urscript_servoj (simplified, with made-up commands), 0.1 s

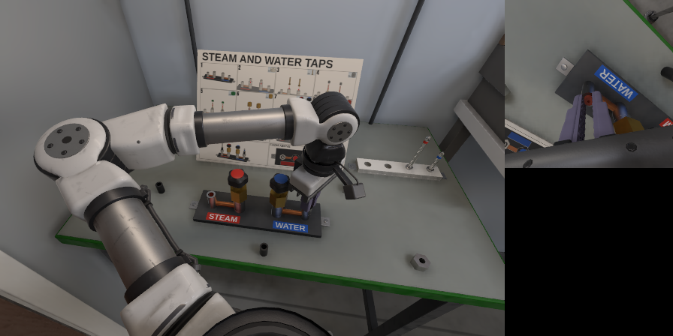R joints -57 101 79 131 75 91 53, 590 -63 68, 1 0 -100, -79 62 0, 11. Torso joints 572. Base. Head 8 46. Camera 250 12 515, 69 10 -72, 15 -99 0
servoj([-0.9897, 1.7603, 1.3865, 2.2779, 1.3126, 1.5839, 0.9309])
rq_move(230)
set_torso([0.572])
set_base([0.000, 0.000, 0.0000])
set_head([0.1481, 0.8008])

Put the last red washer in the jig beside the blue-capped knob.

servoj([-0.9889, 1.7593, 1.3870, 2.2749, 1.3094, 1.5852, 0.9330])
rq_move(239)
set_base([0.000, 0.000, 0.0001])
